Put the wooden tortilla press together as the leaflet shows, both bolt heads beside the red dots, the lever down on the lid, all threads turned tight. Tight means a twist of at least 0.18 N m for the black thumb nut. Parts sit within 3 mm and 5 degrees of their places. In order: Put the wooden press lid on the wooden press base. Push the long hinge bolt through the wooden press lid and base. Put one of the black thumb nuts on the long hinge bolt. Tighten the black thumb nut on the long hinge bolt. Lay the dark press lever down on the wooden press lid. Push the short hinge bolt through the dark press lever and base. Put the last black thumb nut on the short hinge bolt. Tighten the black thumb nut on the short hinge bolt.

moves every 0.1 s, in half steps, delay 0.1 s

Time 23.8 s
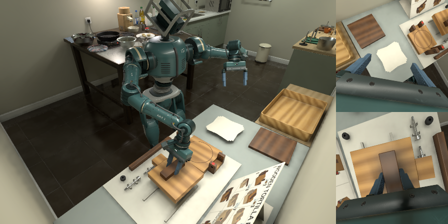C536 R506681391474594478433499574040e458615444 L597634497506587451401500489110e628621582

R481436548500538500500e480466498
R485444548500538500500e480476500
R487450548500538500500e486482500
R489454546500538500500e486480502
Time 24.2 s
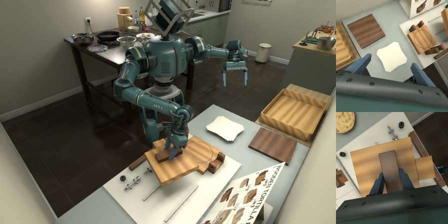C536 R502668401469594485456500590040e452609444 L597634497506587451401500489110e628621582

R493454543500536500500
R495460543500536502500
R497460543500538500500e494468503
R499464542500538500500e496456504
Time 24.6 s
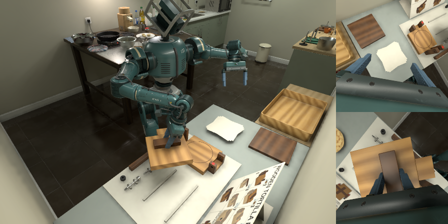C536 R500659410466594494482499598040e449606444 L597634497506587451401500489110e628621582

R503466540500538500500e501454506
R505470540500538500500e501462506
R507470540498536500500e499460508
R508472537500536500500e503464508
